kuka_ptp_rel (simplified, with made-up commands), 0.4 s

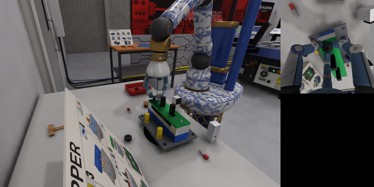R joints -7 18 0 103 0 59 -106, 490 50 122, 0 0 -100, -39 92 0, 27, tips 0 -21 147, 19 11 146, -19 11 147. Torso joints 488. Base. Camera 899 411 394, -60 -67 -44, -75 66 2

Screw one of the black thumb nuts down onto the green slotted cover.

GRIP(6.3)
SET_thumb({thumb_x 0.0, thumb_y 15.3, thumb_z -6.9})
SET_index({index_x -18.0, index_y -10.7, index_z -9.4})
SET_middle({middle_x 19.0, middle_y -10.1, middle_z -10.1})
